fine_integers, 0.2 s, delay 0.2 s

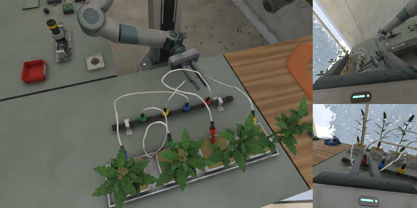R 708 -170 91, 98 15 -11, 15 -99 1, 27. L 564 40 356, 6 -98 -19, -95 0 -31, 128. Camera 1051 -488 676, -47 17 -87, 33 94 1
70821,-17027,9122,-22633,-1783,-20350,2742,56364,4034,35562,12175,-15750,13612,12800

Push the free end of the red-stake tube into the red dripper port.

63756,-14635,16094,-24894,-1971,-17729,3442,56300,4030,35556,12168,-15744,13619,12800
